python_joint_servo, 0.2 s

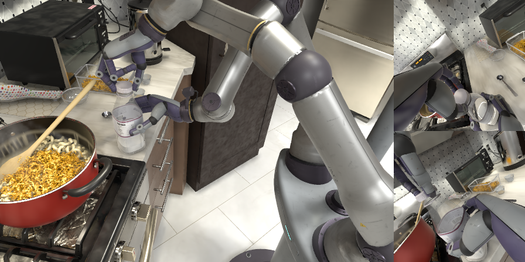R joints -28 33 119 51 -59 35, 591 -101 89, 82 46 -35, 49 -87 1, 69, tips 17 9 137, 27 96 138, 5 95 138, -16 94 133. L joints -47 51 52 -48 70 58, 592 -101 205, 6 5 -100, -99 -8 -6, 33, tips 15 -27 137, 25 -76 137, 6 -76 138, -11 -27 70. Camera 432 522 579, -3 -77 -64, -100 0 6
right.servo_j([-0.494, 0.571, 2.081, 0.887, -1.024, 0.608])
right.gripper.move(0.069)
right.move_thumb(0.017, 0.009, 0.137)
right.move_index(0.027, 0.096, 0.138)
right.move_middle(0.005, 0.095, 0.138)
right.move_ring(-0.016, 0.094, 0.133)
left.servo_j([-0.827, 0.896, 0.904, -0.845, 1.229, 1.019])
left.gripper.move(0.033)
left.move_thumb(0.015, -0.027, 0.137)
left.move_index(0.025, -0.076, 0.137)
left.move_middle(0.006, -0.076, 0.138)
left.move_ring(-0.011, -0.027, 0.070)

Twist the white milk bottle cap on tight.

right.servo_j([-0.494, 0.571, 2.080, 0.889, -1.024, 0.608])
right.gripper.move(0.067)
right.move_thumb(0.017, 0.011, 0.137)
right.move_index(0.026, 0.096, 0.138)
right.move_middle(0.005, 0.092, 0.138)
left.servo_j([-0.820, 0.886, 0.916, -0.826, 1.209, 0.982])
left.gripper.move(0.017)
left.move_thumb(0.019, -0.055, 0.128)
left.move_index(0.025, -0.063, 0.133)
left.move_middle(0.004, -0.061, 0.133)
left.move_ring(-0.011, -0.027, 0.071)
